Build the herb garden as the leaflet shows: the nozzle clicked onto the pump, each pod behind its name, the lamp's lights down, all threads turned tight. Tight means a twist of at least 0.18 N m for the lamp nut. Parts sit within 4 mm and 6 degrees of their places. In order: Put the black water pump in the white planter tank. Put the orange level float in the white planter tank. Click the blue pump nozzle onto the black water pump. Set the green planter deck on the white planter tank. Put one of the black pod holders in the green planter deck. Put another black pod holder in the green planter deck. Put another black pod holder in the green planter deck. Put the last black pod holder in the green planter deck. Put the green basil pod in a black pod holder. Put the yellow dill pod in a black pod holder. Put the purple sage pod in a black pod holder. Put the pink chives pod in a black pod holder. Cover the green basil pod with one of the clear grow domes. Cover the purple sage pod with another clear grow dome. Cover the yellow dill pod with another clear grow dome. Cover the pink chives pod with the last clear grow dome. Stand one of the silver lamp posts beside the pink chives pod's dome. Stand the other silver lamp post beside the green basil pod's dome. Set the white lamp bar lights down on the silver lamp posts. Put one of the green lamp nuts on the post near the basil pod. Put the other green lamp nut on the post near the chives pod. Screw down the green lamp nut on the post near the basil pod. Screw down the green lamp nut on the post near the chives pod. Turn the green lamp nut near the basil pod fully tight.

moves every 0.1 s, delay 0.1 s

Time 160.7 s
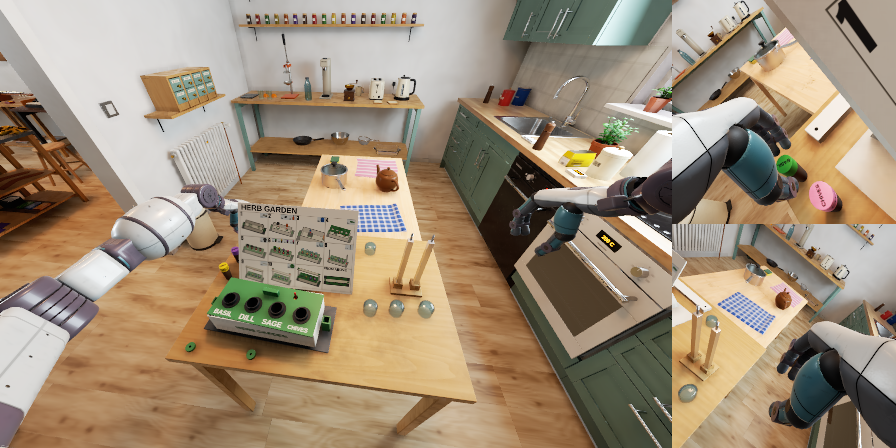C541 R619593344500600500493500600045t521525653i534590655m509591655e674542215 L406659430499600500457500410042t521473653i534411654m509412655e371597297

Lt500496500i500505500m500505500
Lt500497500i500505500m500505500
Lt500496500i500505500m500505500
Lt500496500i500505500m500505500
Lt500496500i500505500m500505500
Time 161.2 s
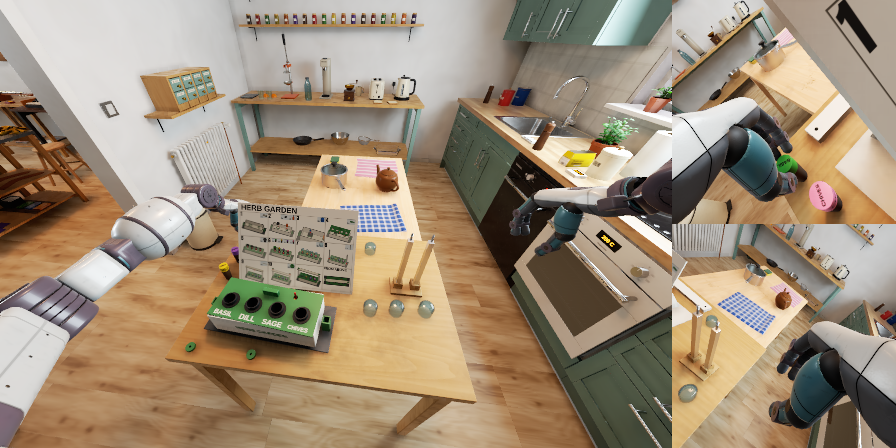C541 R619593344500600500493500600045t521525653i534590655m509591655e674542215 L406659430499600500457500410029t522468653i534418655m509419655e371597297

Lt500496500i500505500m500505500
Lt500501500i500505500m500502500
Lt500497499i500501499m500501499
Lt500492498i499501499m500502498
L500495500t501491498
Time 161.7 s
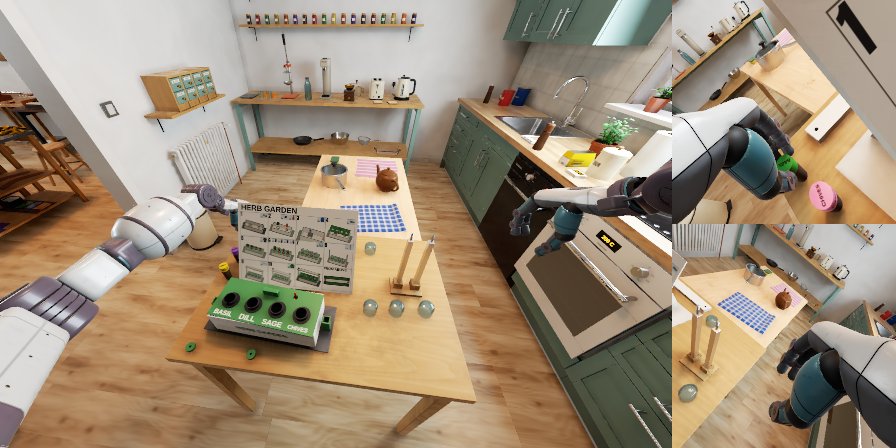C541 R619593344500600500493500600045t521525653i534590655m509591655e674542215 L406659430499600500457500410023t521466653i534423654m509423655e371597297

L500487500i499503499m500503499
L496482497
L490482491
L483481481t500494499
L476479470
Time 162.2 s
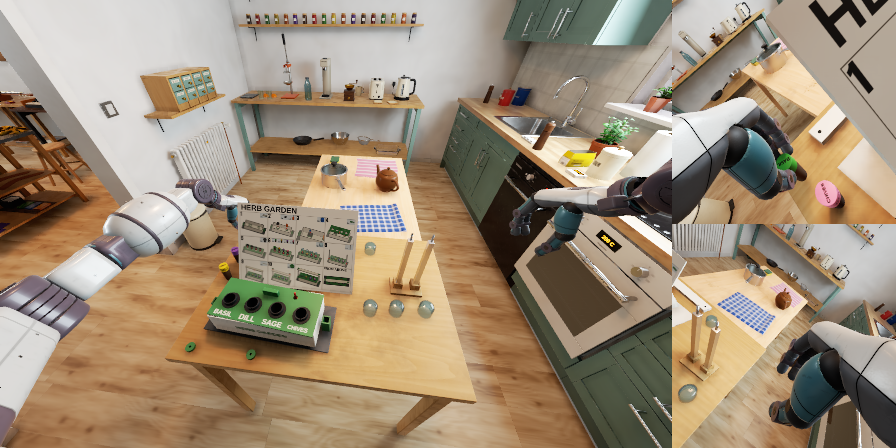C541 R618593344500600500493500600045t521525653i534590655m509591655e674542215 L404653428499600500457500410021t522464653i533422654m509423654e368594295

L475477460
L479478454e461475459
L485479450
L491480449
L498481448
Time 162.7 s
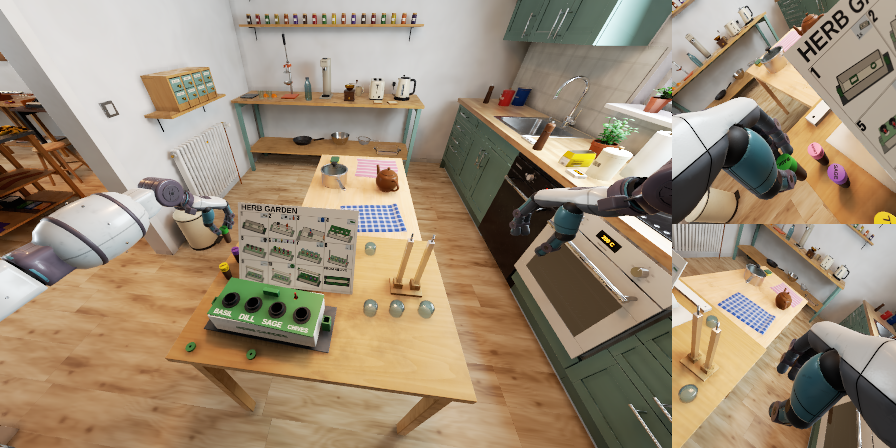C541 R619593344500600500493500600045t521525653i534590655m509591655e674542215 L393640405498600501457500410022t522465653i533422654m509423654e346580272

L504483447
L510485447
L515485448
L519486449
L523488450
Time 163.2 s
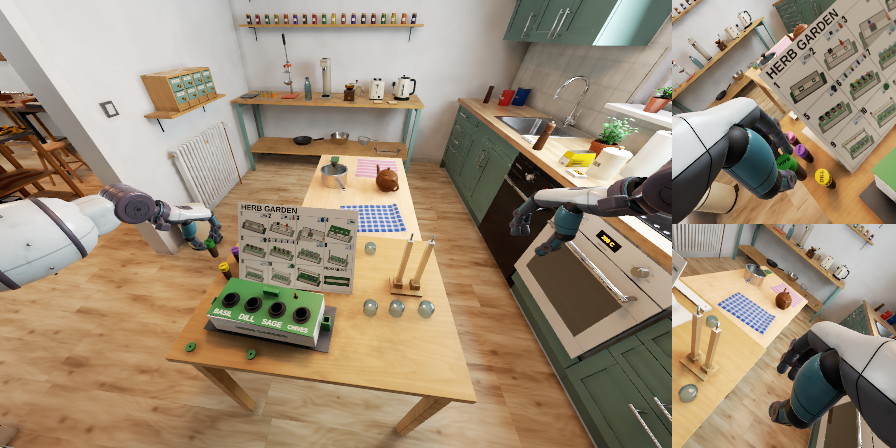C541 R619593344500600500493500600045t521525653i534590655m509591655e674542215 L397631378498600501457500410022t522465653i533422654m509423654e334557253

L527491451
L530492453
L532493455
L534495456
L532498461
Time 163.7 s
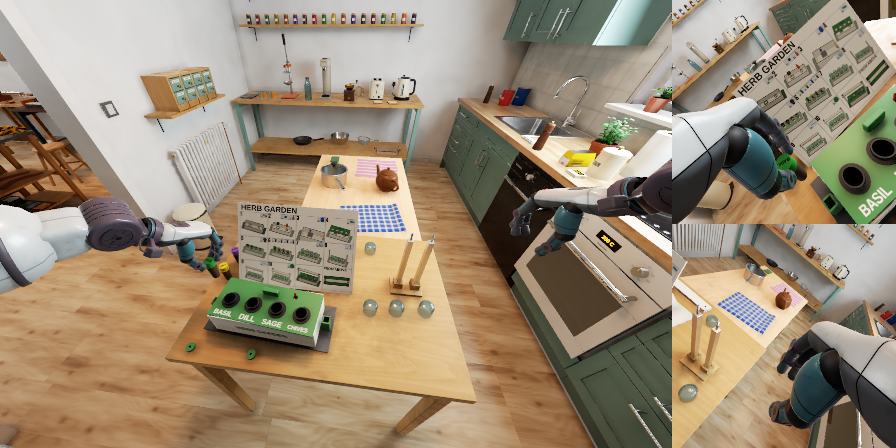C541 R619593344500600500493500600045t521525653i534590655m509591655e674542215 L412626353499600501457500410022t522465653i533422654m509423654e331537244

L528501469500500500500
L520506480
L510512491
L503512498
hold
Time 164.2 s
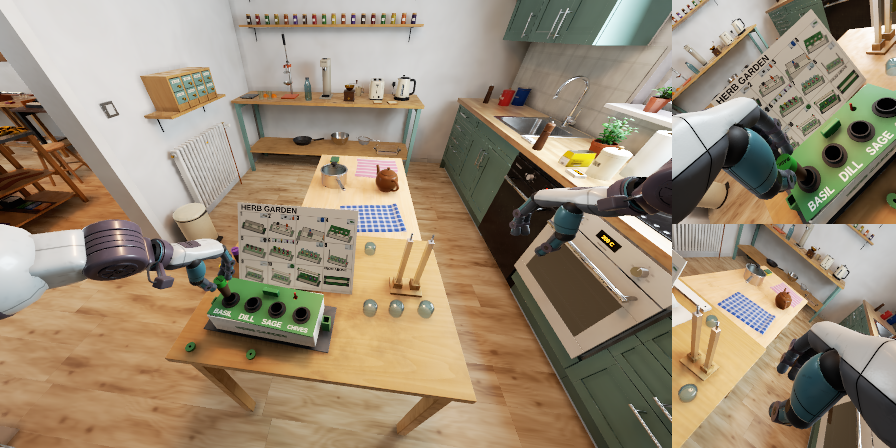C541 R618593344500600500493500600045t521525653i534590655m509591655e674542216 L423628341498600501457501410022t522465653i533422654m509423654e331537244

hold
hold
hold
L500506501
L500513502
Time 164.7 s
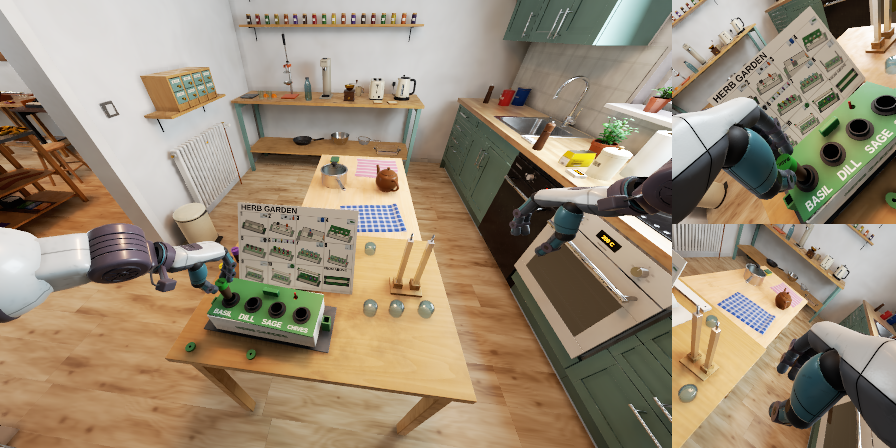C541 R618593344500600500493500600045t521525653i534590655m509591655e674542215 L423630341499600501457501410022t522465653i533422654m509423654e331539244

L500519501
L500522501
L500523500
L500522500
L500521500
